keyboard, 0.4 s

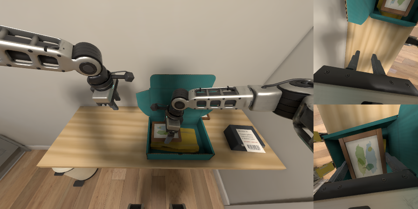R 48 453 273, -17 99 0, 2 0 100, 104. L -169 306 315, 0 97 26, 0 26 -97, 35. Base. Head 0 45. Camera 547, 0 71 71, 100 0 0

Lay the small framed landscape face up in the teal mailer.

R> a1 f54 x10
